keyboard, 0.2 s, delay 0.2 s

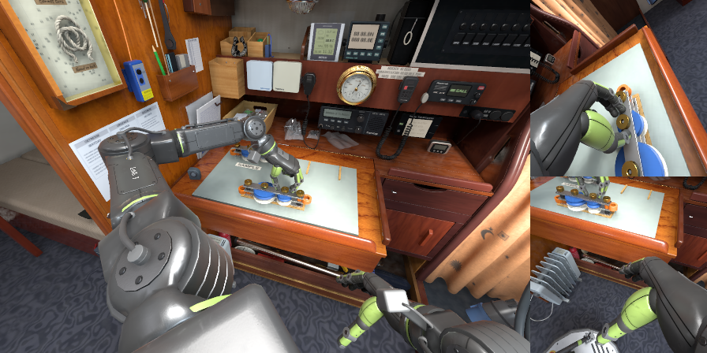R 155 463 165, -51 86 5, 29 12 95, 96, tips 15 -12 123, 21 106 124, 4 106 125, -13 107 122, -28 104 102. L 65 454 511, 0 100 0, -100 0 8, 29, tips 15 -25 124, 24 -68 125, 6 -69 125, -10 -42 57, -22 -41 52. Base. Head 59 38. Camera 526, 0 62 78, 100 0 0

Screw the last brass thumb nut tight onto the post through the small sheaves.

L> f1 q15 z2 index 0 -1 0 ring 0 -1 1 little 0 0 1
